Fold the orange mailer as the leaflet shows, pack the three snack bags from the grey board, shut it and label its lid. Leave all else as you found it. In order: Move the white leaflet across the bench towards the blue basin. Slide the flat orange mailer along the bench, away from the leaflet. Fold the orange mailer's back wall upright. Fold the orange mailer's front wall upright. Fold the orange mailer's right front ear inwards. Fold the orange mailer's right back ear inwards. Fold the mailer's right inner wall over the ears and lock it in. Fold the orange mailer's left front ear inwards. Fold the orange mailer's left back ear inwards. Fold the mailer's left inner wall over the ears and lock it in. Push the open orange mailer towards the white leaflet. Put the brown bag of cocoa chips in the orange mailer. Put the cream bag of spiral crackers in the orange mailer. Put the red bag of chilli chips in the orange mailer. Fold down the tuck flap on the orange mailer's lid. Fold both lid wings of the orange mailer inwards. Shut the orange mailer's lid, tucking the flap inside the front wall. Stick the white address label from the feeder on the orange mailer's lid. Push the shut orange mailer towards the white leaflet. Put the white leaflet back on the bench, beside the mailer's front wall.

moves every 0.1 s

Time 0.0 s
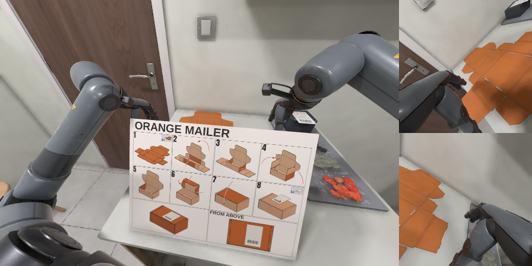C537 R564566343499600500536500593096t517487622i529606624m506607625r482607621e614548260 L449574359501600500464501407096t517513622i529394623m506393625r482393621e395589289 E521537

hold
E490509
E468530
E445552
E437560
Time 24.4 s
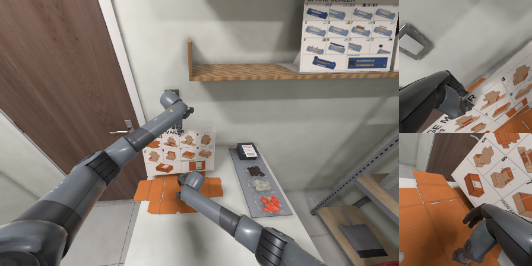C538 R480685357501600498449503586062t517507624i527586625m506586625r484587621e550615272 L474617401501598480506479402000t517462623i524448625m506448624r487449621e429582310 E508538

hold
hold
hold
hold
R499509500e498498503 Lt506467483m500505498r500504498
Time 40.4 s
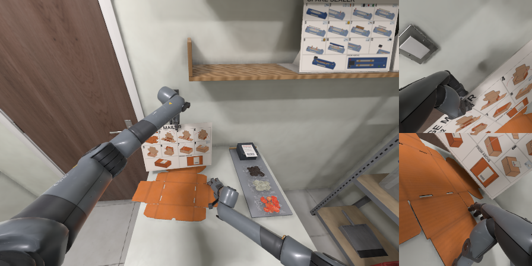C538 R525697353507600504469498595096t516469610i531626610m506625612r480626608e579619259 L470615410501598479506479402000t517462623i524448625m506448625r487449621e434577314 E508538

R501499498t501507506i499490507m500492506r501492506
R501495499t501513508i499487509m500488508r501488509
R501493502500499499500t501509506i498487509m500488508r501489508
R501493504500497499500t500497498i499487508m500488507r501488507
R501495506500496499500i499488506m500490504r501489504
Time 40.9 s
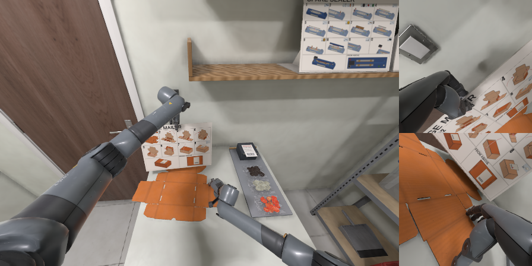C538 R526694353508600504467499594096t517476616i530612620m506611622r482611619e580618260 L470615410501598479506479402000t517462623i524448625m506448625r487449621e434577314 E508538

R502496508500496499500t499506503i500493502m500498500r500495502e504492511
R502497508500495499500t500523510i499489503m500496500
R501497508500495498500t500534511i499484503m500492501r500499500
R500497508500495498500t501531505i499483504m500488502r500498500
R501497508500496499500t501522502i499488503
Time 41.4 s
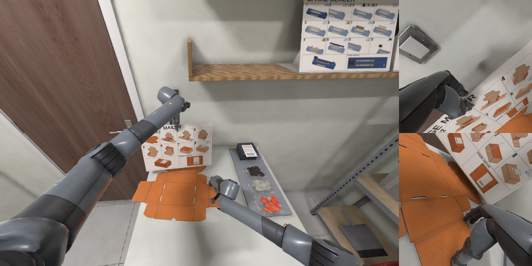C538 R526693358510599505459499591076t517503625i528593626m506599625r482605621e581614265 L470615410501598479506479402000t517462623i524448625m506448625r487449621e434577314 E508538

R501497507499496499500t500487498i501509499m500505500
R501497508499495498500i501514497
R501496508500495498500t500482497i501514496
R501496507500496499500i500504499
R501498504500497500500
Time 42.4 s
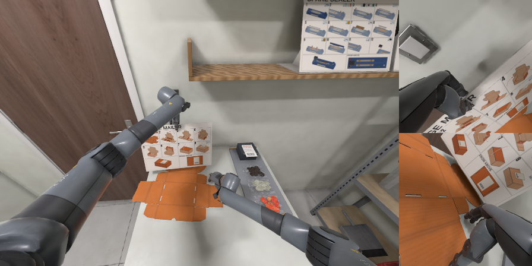C538 R527692363512599506450501587096t517490623i529603624m506604625r482604621e581611271 L470615410501598479506479402000t517462623i524448625m506448625r487449621e434577314 E508538

R499508498
R499507499
R500505499
hold
Rt500501500
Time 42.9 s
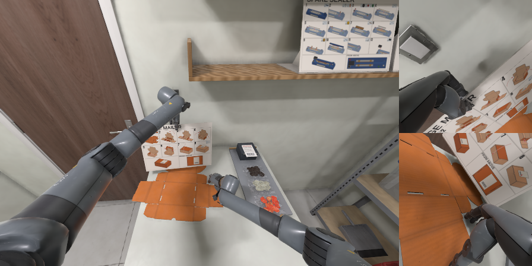C538 R526694363512599506450500587096t517489622i529604624m506604625r482604621e579612271 L470615410501598480506480402000t517462623i524448625m506448625r487449621e434577314 E508538

hold
hold
R499503496t500502501
R498503493
R497502489
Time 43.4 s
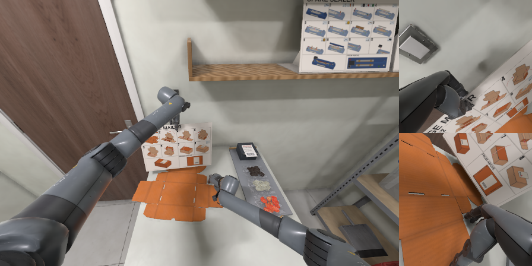C538 R526694362512599506450500587096t516490623i529604624m506605624r482604621e580612270 L470615410501598479506479402000t517462623i524448625m506448625r487449621e434577314 E508538

R498502486t502501500
R499503484t502501500i500499500m500499500
R499503483i500498501
R499503482t502500500
R500502482m500499500
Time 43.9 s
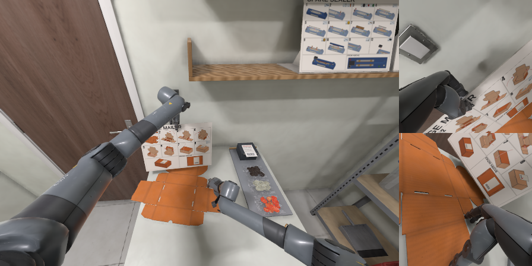C538 R525694355512599506450501587096t517490623i529604624m506604624r482604621e583614264 L470615410501598479506479402000t517462623i524448625m506448625r487449621e434577314 E508538

R500502482
R500502483t500501500
R500502489
Rt500503500i500497501
Rt500504500
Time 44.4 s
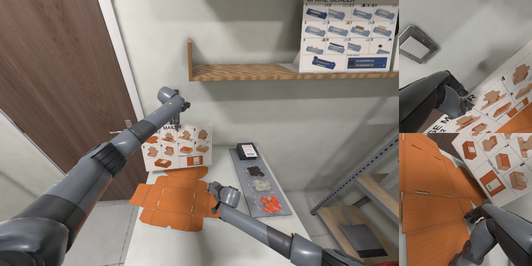C538 R524694348512599506451501587096t518490622i529604624m506604624r482604621e585616260 L470615410501598479506479402000t517462623i524448625m506448625r487449621e434577314 E508538

hold
Rt500504501
hold
Ri500496501
R501503498t499503501
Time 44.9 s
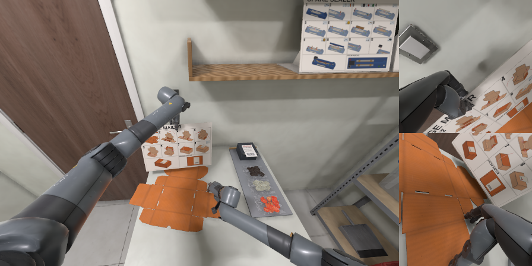C538 R524694348512599506451501587096t518491622i529604624m506604624r482604621e585616260 L470615410501598479506479402000t517462623i524448625m506448625r487449621e434577314 E508538

R501504498501500500500
hold
R501505498501501500500
R502505491501501501500
R504505477501500501500e511503482
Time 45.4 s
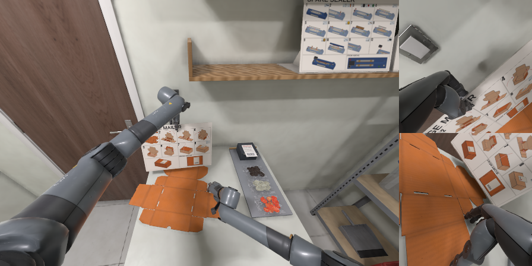C538 R524694347512599506452500588096t515491622i529603624m506604624r482604621e585616259 L470615410501598479506479402000t517462623i524448625m506448625r487449621e434577314 E508538

R506504466e516503475
R506504463t502504500e515504472
R505504462e514504471
R506505462i500496500
R505505471t502503501i499495501
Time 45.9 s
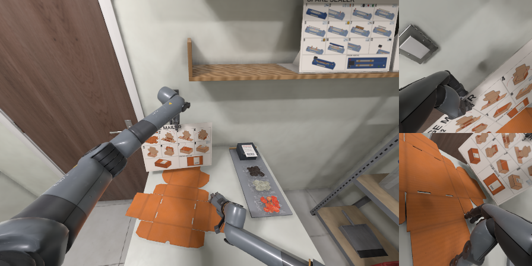C538 R526694330512599507452499587094t516493622i529604624m506604624r482604621e593618245 L470615410501598479506479402000t517462623i524448625m506448625r487449621e434577314 E508538

R503506484i499493501
Ri499491503
Ri499489503
Rt502504501i499488503
R503506490i499490502
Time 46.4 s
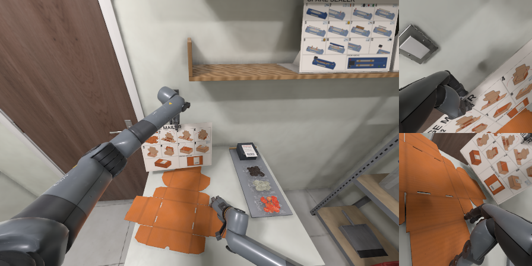C538 R526694326511599508451499587095t517491622i529601625m506604624r482604621e594618242 L470615410501598479506479402000t517462623i524448625m506448625r487449621e434577314 E508538

R504506478i499490502
R505505469
R506505466i499490502
R506505467
R505505468i499491501
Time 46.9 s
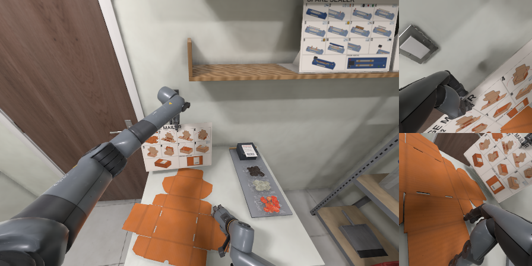C538 R528694313511599508452498587092t518491622i528597626m506604624r482604621e598617231 L470615410501598479506479402000t517462623i524448625m506448625r487449621e434577314 E508538

R505505468i499492501e507496478
R504505467i499492501e507495478
R505505467i499492502
R505505466
R504505474t500503501i499495501
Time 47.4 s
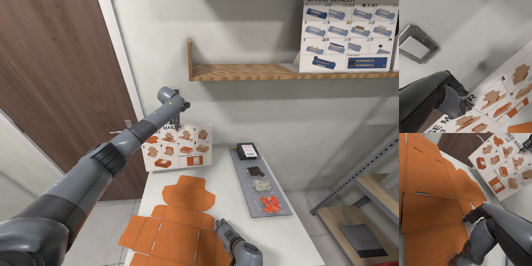C538 R529693297511599508451498587089t518493623i528593627m506604624r482604621e601615219 L470615410501598479506479402000t517462623i524448625m506448625r487449621e434577314 E508538

R503505486i500497500
Ri500498500
Ri500499500
Rt500500499i500499500
R502505497
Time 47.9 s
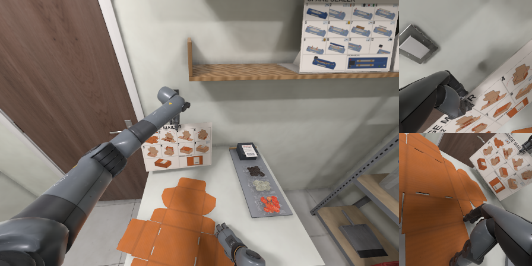C538 R530693294511599508452499587088t518495623i528594627m506604624r482604621e602614216 L470616410501598479506479402000t517462623i524448625m506448625r487449621e434577314 E508538

Rt500501500i500499500
hold
hold
hold
hold
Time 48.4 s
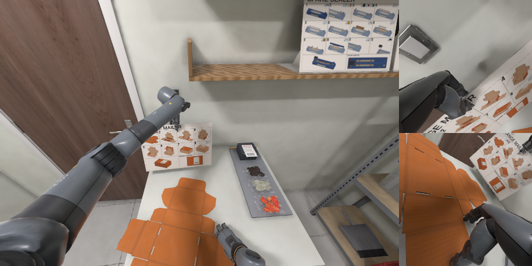C538 R530694294511599508452499587088t517495623i528595626m506604624r482604621e601614216 L470615410501598479506479402000t517462623i524448625m506448625r487449621e434577314 E508538

hold
hold
Ri500497501
Rt500499500
Ri500498500
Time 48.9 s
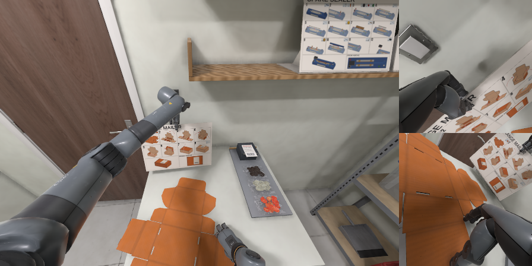C538 R530694294511599508452499587088t517495623i528595626m506604624r482604621e601614216 L470615410501598479506479402000t517462623i524448625m506448625r487449621e434577314 E508538

Ri500499500 Li498520491
hold
Ri500499500
hold
Rt501499500
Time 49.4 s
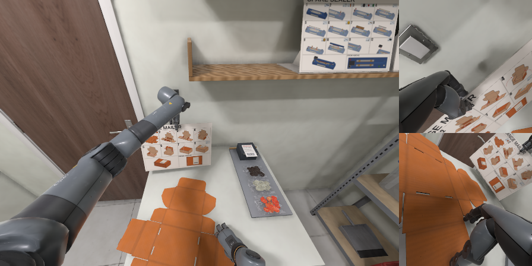C538 R530694294511599508452499587088t517495623i528595626m506604624r482604621e601614216 L470615410501598479506479402000t517461623i524448625m506448625r487450621e434577314 E508538

Ri500499500
hold
hold
Ri500498501
hold
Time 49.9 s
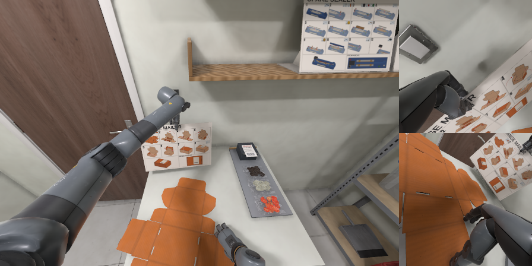C538 R530694294511599507451499587088t518495623i528595626m506604624r482604621e601614217 L470615410501598479506479402000t517461623i524448625m506448625r487450621e434577314 E508538

Ri500497501
hold
Ri500498500
hold
Ri500499500
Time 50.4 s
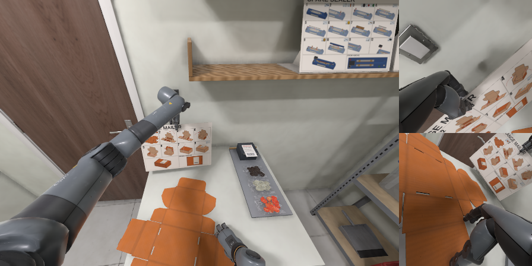C538 R530694294511599508451499587088t518495623i528595626m506604624r482604621e602614216 L470615410501598479506479402000t517461623i524448625m506448625r487450621e434577314 E508538

hold
hold
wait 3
Ri500498500
hold
hold
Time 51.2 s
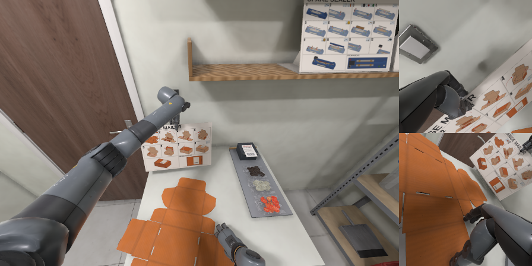C538 R530694294511599508451499587088t518495623i528595626m506604624r482604621e602614217 L470615410501598479506479402000t517461623i524448625m506448625r487450621e434577314 E508538

Ri500497501
hold
Ri500496501
hold
Ri500496501
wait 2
R502500498i500497500 L502504499500501500500
R502494499i500498500 L504509497500502500500
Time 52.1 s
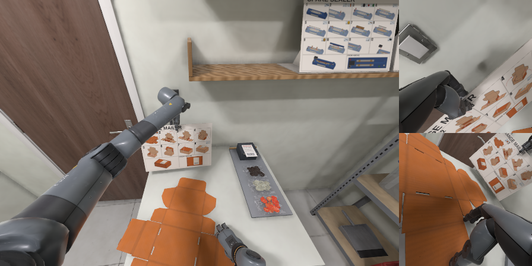C538 R530693293511599507451499587087t518495623i528593626m506604624r482604621e602614216 L470617410501598479505479402000t517461623i524448625m506448625r487450621e434577314 E508538

R502487501t499497500i500499500 L506512496500503500500
R502482503t499496500i500505499 L506512497501503500500
R503479503i501509498 L505512497501503500500
R504477503t499498500i501509498 L504511497
R504475503e512489506 L503510499501502500500
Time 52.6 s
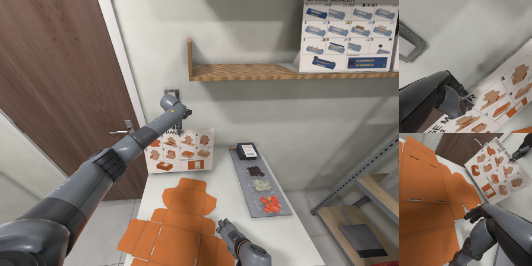C538 R531684295512599507451499587096t517490623i529601625m506604624r482604621e606610217 L473623408500598480501480402000t517461623i524448625m506448625r487450621e434581312 E508538

R504477503 L503509501
R503485502i500501500 L502508504501501500500t505468484
L500506506
L499504507502500500500
L499505508502500500500
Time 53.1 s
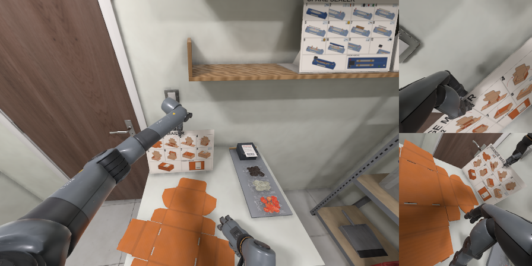C538 R532677296512599507451499587096t517490623i529604624m506604624r482604621e609608219 L473628411500599483499483401000t517461623i524448625m506448625r487449621e436582312 E508538

L499506508
L500505508501500500500
L500505508
L499506508501500501500
L499507507
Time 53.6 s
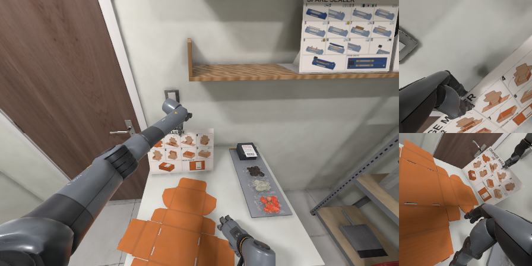C538 R532677296512599507451499587096t517490623i529604624m506604624r482604621e609608219 L473630416500599484499484401000t517461623i524448625m506448625r487449621e442579314 E508538

L500507507501500500500
L499508507501500500500
L499509507501500500500
L499509507
L499509506501500501500
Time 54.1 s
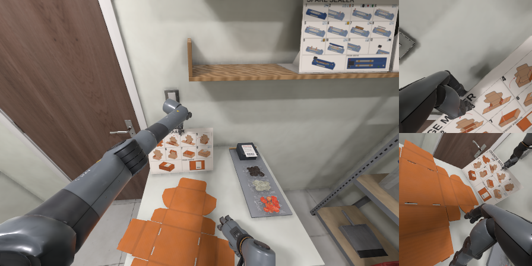C538 R532677296512599507451499587096t517490623i529604624m506604624r482604621e608608219 L473632421500599485499485401000t517462623i524448625m506448625r487449621e449575316 E508538

L499508504
hold
L500507500501500500500
hold
hold
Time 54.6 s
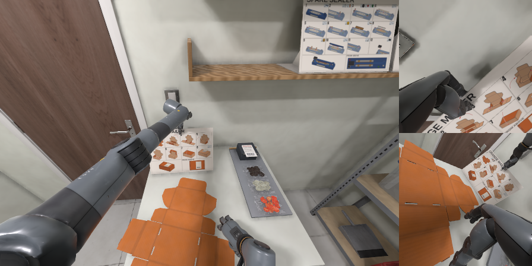C538 R532677296512599507451499587096t517490623i529604624m506604624r482604621e609608219 L473632421500599486499486401000t517462623i524448626m506448625r487449621e453574317 E508538

L500506500t503476489i499516493m500504498r500504498
L500505501t501491497i500506498m500501499r500501499
L499504501502500500500t500501500i500499500m500499500r500499500
L499502501t500501500i500499500m500499500r500499500
L500500500t500502500i500499500m500498500r500498500
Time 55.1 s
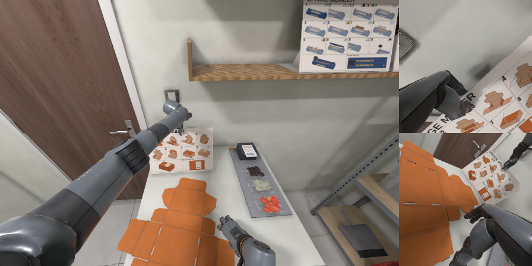C538 R532677296512599507451499587096t517490623i529604624m506604624r482604621e609608219 L473633421500599487499487401001t517464623i524445626m506446625r487447622e451575316 E508538

L500499500t500502500i500498500m500498500r500498500
L500499500501500500500t500505500i501493500m500494500r499493500
Lt500510500i501487499m500489500r499493499
Lt500514500i502482498m500488499r499489499
Lt500517500i502483498m500487499r499486500
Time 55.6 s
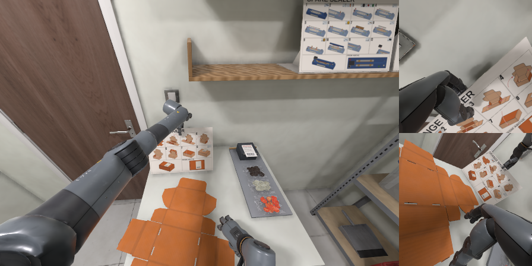C538 R532677296512599507451499587096t517490623i529604624m506604624r482604621e609608219 L473632421500599488499488401028t517476623i526429624m506434624r486435621e450576316 E508538

L500500500t500518500i501485500m500485500r498482500
L500500500t500518500i501486500m500484500r498476499
L500500500t500518500i501485501m500478500r498475498
L500500500t500516500i501486500m500478499r498481499
L500500500501500500500t500515499i502484500m500478499r499486500
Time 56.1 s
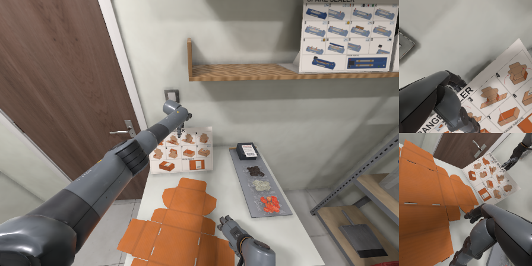C538 R532677296512599507451499587096t517490623i529604624m506604624r482604621e608608219 L473633422500599488499488401078t517501624i528408625m506406625r483403620e450575316 E508538

L500501501t500510499m500489500
hold
Lt500501500i500499500
Lm500501500
hold
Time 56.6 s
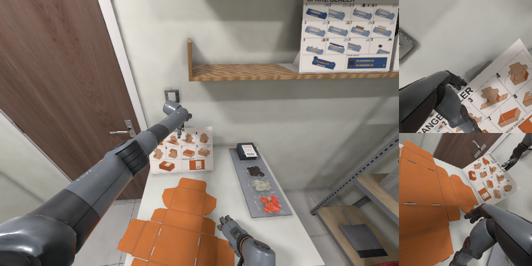C538 R532677296512599507451499587096t517490623i529604624m506604624r482604621e608608219 L473633422500599489499489401096t517511623i529396624m506395624r482396621e450576316 E508538

L500501500
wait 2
L500500500
hold
L500501500501500500500
hold
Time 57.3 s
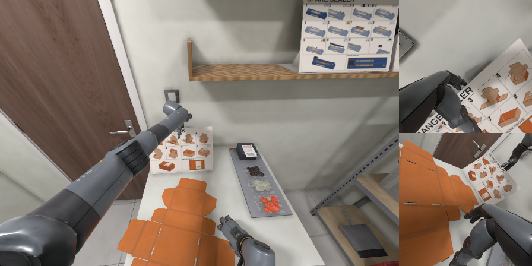C538 R532677296512599507451499587096t517490623i529604624m506604624r482604621e608608219 L473633422500599489499489401096t517511623i529396624m506395624r482396621e450576316 E508538

hold
L499500501
hold
hold
L501500500
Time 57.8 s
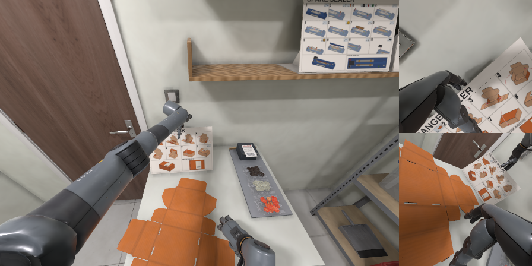C538 R532677296512599507451499587096t517490623i529604624m506604624r482604621e608608219 L473634422500599489499489401096t517511623i529396624m506395624r482396621e450576316 E508538

hold
hold
L500491500t500502499i500498499m500498500r500497500
L500482501
L499478501m500498500
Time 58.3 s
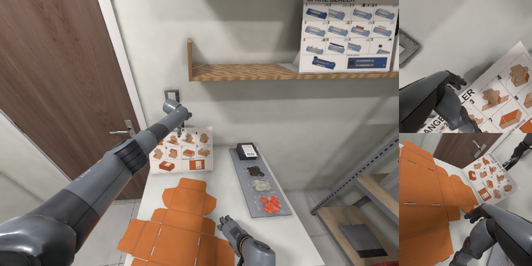C538 R532677296512599507451499587096t517490623i529604624m506604624r482604621e608608219 L473631422500599490499490401096t517511622i529395624m506394624r482394621e449575316 E508538

L498479499
L495480490500499500500t500501500
L490481481499497500500
L483483470499496500500
L479484462499497500500e447517481
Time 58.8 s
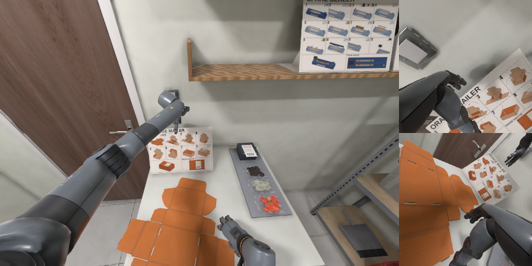C538 R532677296512599507451499587096t517490623i529604624m506604624r482604621e608608219 L468619415500599490502490401096t517513622i529394623m506393624r482393621e433580313 E508538

L476488457
L475491456498501500500
L474495456498503500500
L473497456497505500500
L473499456497505499500
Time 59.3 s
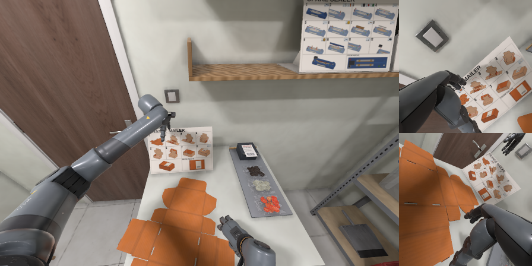C538 R532677296512599507451499587096t517490623i529604624m506604624r482604621e609608219 L454614393499599489500489401096t517513622i529394623m506393624r482393621e408587299 E508538

L473498455497505499500
L473498455497505500500
L475498459497505500500
L485499475
L495500491
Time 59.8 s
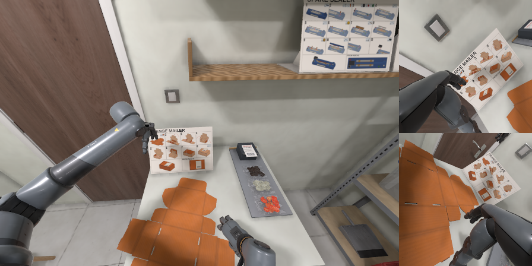C538 R532677296512599507451499587096t517490623i529604624m506604624r482604621e609608219 L442612373499599487492487401096t517513622i529394623m506393624r482393621e392587282 E508538

hold
hold
hold
hold
L499499499
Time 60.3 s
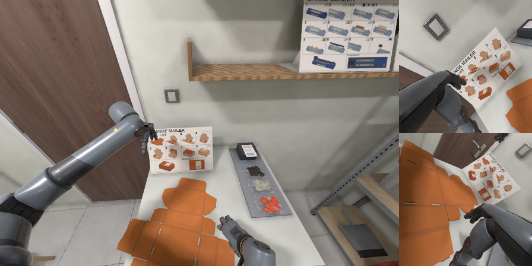C538 R532677296512599507451499587096t517490623i529604624m506604624r482604621e609608219 L442613372499599486492486401096t517513622i529394623m506393624r482393621e392587282 E508538

hold
L499500500
hold
hold
hold
E494501
